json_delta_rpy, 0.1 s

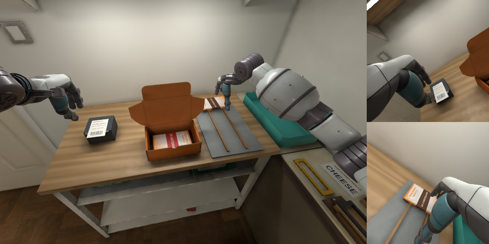R 884 -350 117, -1 1 -100, 100 3 -1, 85, tips 21 -14 152, 22 129 153, 8 54 93. L 694 246 279, 25 0 -97, -97 0 -25, 28, tips 21 -34 153, 30 -82 155, 6 -82 155. Base. Head -11 42. Camera 225 -16 597, 73 -14 -67, -19 -98 0

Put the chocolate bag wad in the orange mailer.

{"right": {"position": {"x": 22.7, "y": 1.1, "z": -1.4}}}
